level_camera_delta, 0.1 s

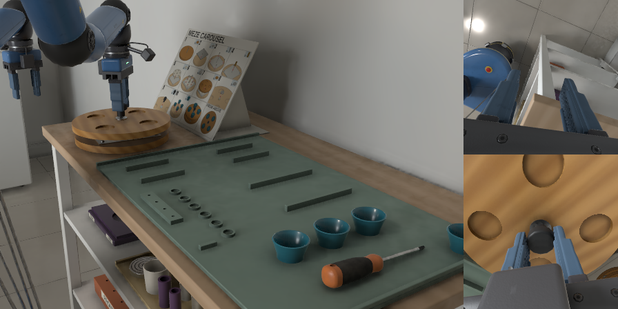R -284 334 1313, 0 100 0, 13 0 99, 32. L -593 346 1495, 0 100 0, 74 0 67, 50. Base. Camera 429, 0 34 94, 100 0 0

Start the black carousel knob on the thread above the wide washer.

R500502500500554500468 L500500501 B500500500
